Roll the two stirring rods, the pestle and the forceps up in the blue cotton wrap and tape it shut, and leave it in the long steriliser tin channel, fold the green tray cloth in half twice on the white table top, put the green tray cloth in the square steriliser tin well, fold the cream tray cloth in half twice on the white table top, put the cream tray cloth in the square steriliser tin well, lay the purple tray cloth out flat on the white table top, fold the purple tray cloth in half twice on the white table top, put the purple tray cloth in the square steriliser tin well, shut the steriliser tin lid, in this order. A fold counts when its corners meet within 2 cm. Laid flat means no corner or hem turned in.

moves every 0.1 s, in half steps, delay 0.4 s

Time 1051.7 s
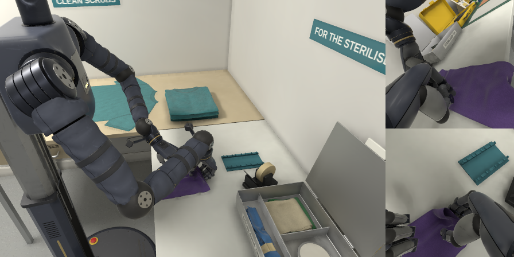C534 R499679441452588498572541556026t515526624i521567625m504567626r487568621l472570610e461624361 L475680443526594478428534561000t521455580i517452624m506456574r490460567l478461560e416611536

R502504500 L500510500
R502504500 L498508502
R502502500 L498504504
L501500506
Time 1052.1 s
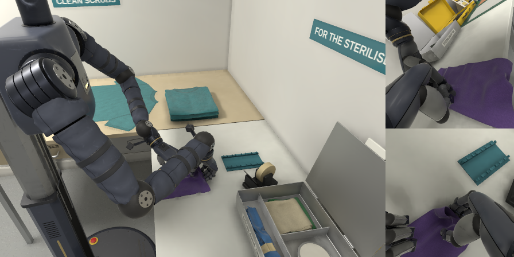C534 R500680441452588498572541556026t515526624i521567625m504567626r487568621l472570610e461625361 L476683443526594478428534561000t521455580i517452624m506456574r490460567l478461560e416613536

R500500500 L501500506
L499500506
L499500506
L499500506
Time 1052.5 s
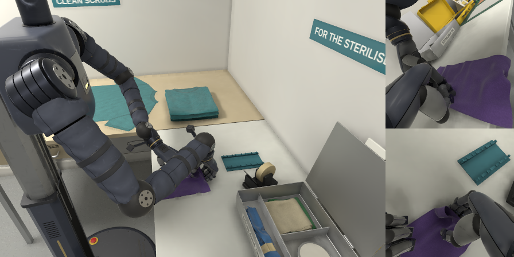C534 R500681441452588498572541556026t515526624i521567625m504567626r487568621l472570610e462625362 L475685443526594478428534561000t521455580i517452624m506456574r490460567l478461560e415614535

L499500506
L498500504
L498500504
L498500504
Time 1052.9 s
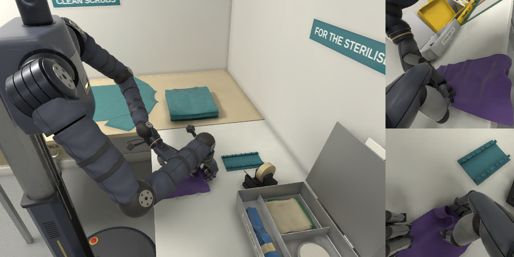C534 R500681441452588498572541556026t515526624i521567625m504567626r487568621l472570610e462625362 L475685445526594478428534561000t521455580i517452625m506456574r490460567l478461560e414613536

L498500504
hold
hold
hold
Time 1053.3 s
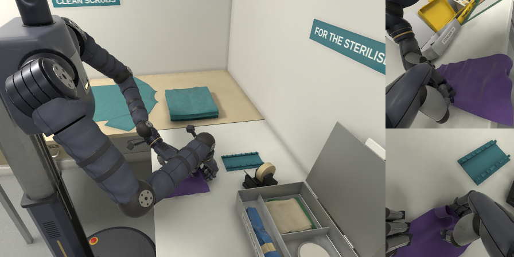C534 R500681441452588498572541556026t515526624i521567625m504567626r487568621l472570610e462625362 L475685446526594478428534561000t521455580i517452625m506456574r490460567l478461560e414613537

hold
L500498500
L500496500
L500496502
L498496502
L498498502
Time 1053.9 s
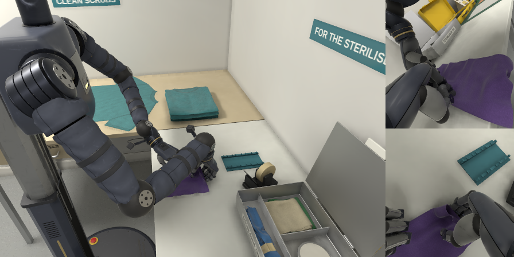C534 R500681441452588498572541556026t515526624i521567625m504567626r487568621l472570610e462625362 L475685447526594478428534561000t521455580i517452625m506456574r490460567l478461560e413613537

L500500504
L501500506
L499500506
L498498504
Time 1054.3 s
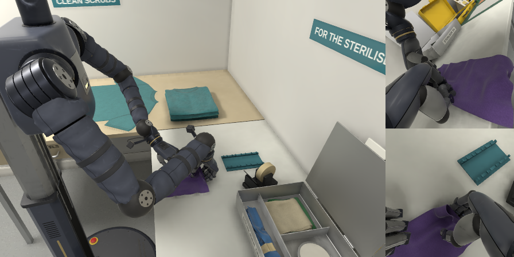C534 R500681441452588498572541556026t515526624i521567625m504567626r487568621l472570610e462625362 L475684447526594478428534561000t521455580i517452625m506456574r490460567l478461560e413612537

L498500504
L498500504
L498500504
L498500504
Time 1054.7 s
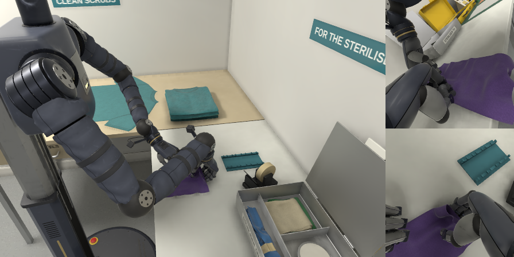C534 R500681441452588498572541556026t515526624i521567625m504567626r487568621l472570610e462625362 L475684448526594478428534561000t521455580i517452625m506456574r490460567l478461560e413612538

L500500504
hold
hold
hold
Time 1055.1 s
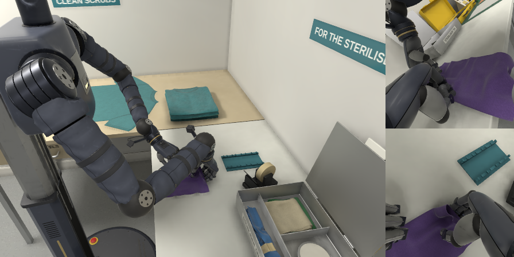C534 R500681441452588498572541556026t515526624i521567625m504567626r487568621l472570610e462625362 L474684449526594478428534561000t521455580i517452625m506456574r490460567l478461560e412612539

L496486498
L492472497
L485466493498498498500
L477464488496496496500e489494509
L459472476495494492500e468514499
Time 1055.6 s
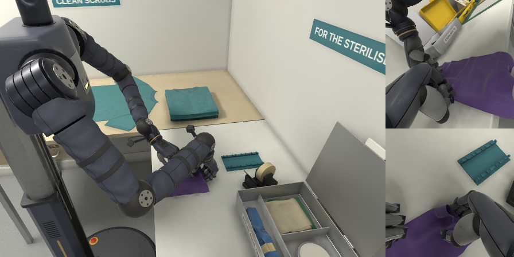C534 R500681441452588498572541556026t515526624i521567625m504567626r487568621l472570610e462625362 L475684449526594478428534561000t521455580i517452625m506456574r490460567l478461560e412611539

L448480467493490489500e440534488
L440484464491486489500
L440484464491486487500
L444490464490488485500
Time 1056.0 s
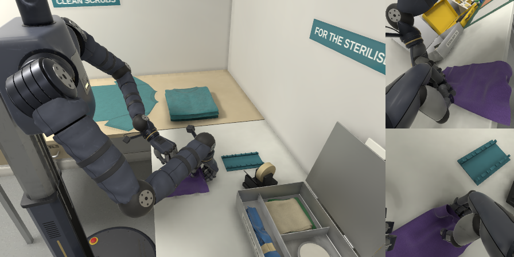C534 R500681441452588498572541556026t515526624i521567625m504567626r487568621l472570610e462624362 L471677448528593477428536559000t521455580i517452625m506456574r490460567l478461560e411609541

L450496465490488485500e436534466
L457504470493488487500
L461508472495488488500
L463510472495488488500
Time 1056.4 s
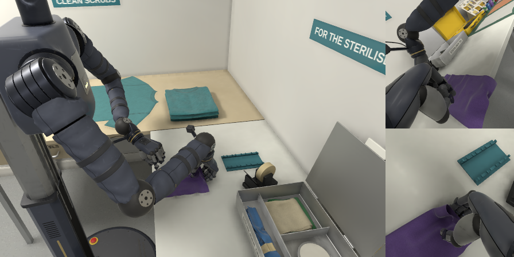C534 R500681441452588498572541556026t515526624i521567625m504567626r487568621l472570610e462624362 L459673440538589474426546550000t521455580i517452625m506456574r490460567l478461560e396617538

L463510474495488488500
L463510474495490486500
L463510474493490489500
L470508479495490490500
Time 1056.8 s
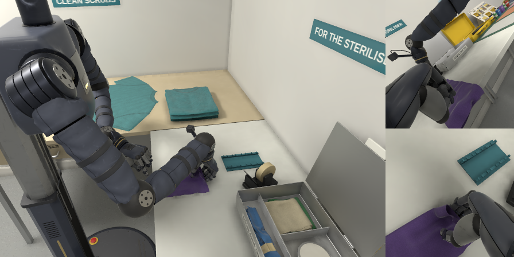C534 R500681441452588498572541556026t515526624i521567625m504567626r487568621l472570610e462624362 L450672434549583473427556540000t521455580i517452625m506456574r490460567l478461560e384624530

L478504484497492492500
L489502491
L498502496
L500502500
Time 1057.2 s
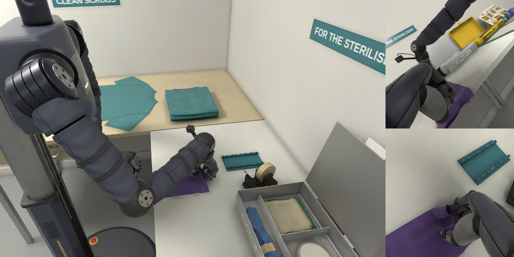C534 R500681441452588498572541556026t515526624i521567625m504567626r487568621l472570610e462624362 L442674428558577474430564531000t521455580i517452625m506456574r490460567l478461560e376628522

hold
hold
hold
hold
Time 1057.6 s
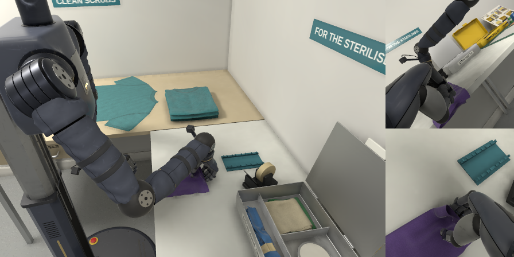C534 R500681441452588498572541556026t515526624i521567625m504567626r487568621l472570610e462624362 L439675426562574475431567528000t521455580i517452625m506456574r490460567l478461560e374629519

Lt499500507i499491502m500500504
Lt498509529i499472505m499496521r500502512l500502505
Lt495533542i501460503m498475542r499490538l500499526
Lt495551534i502457499m498452544r497453554l497475546
Lt496545516i504472497m499443529r498435541l493439538
Lt499528502i504483497r499443516l493440518
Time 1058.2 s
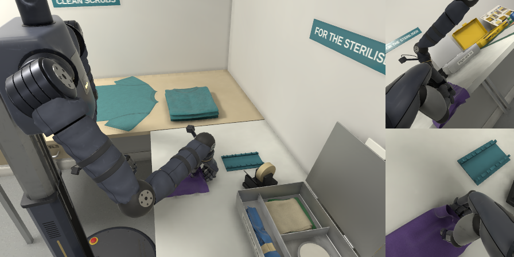C534 R500681441452588498572541556026t515526624i521567625m504567626r487568621l472570610e462624362 L439675426562575475431567528000t521455584i517448626m506457577r490460567l478462560e374629519

Lt500512498i503491497r500478501l498463498
Lm500494499r500490498l501488495
Lm500497499r500496499l501492496
Ll500496498
